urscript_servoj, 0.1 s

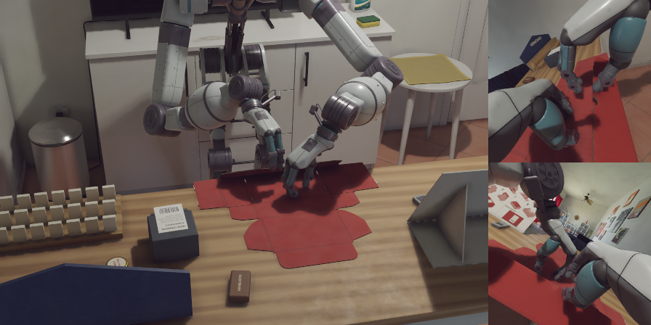R joints 52 16 -31 119 -1 -74 34, 750 -26 853, 39 11 -92, 92 6 39, 20, tips 22 40 152, 30 81 155, 6 81 154. L joints 83 29 -51 85 70 -68 -19, 811 34 804, -4 -4 -100, -50 86 -1, 40, tips 22 -28 153, 30 -88 155, 6 -89 155. Torso joints 391. Base. Camera 2344 -413 1902, -83 15 -54, 18 98 0
servoj([0.9124, 0.2809, -0.5332, 2.0698, -0.0229, -1.2928, 0.6002]) # right
rq_move(212) # right
set_thumb([0.022, 0.040, 0.152]) # right
set_index([0.030, 0.081, 0.155]) # right
set_middle([0.006, 0.081, 0.154]) # right
servoj([1.4420, 0.5037, -0.8937, 1.4910, 1.2232, -1.1819, -0.3295]) # left
rq_move(170) # left
set_thumb([0.022, -0.028, 0.153]) # left
set_index([0.030, -0.088, 0.155]) # left
set_middle([0.006, -0.089, 0.155]) # left
set_torso([0.391])
set_base([0.000, 0.000, 0.0000])

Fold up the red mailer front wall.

servoj([0.8988, 0.2677, -0.5484, 2.0908, -0.0918, -1.3266, 0.6139]) # right
rq_move(211) # right
set_thumb([0.021, 0.040, 0.152]) # right
set_middle([0.006, 0.081, 0.155]) # right
servoj([1.4246, 0.5029, -0.8927, 1.4791, 1.2280, -1.1606, -0.3510]) # left
rq_move(165) # left
set_thumb([0.020, -0.027, 0.153]) # left
set_middle([0.007, -0.090, 0.155]) # left
set_base([0.000, 0.000, 0.0001])
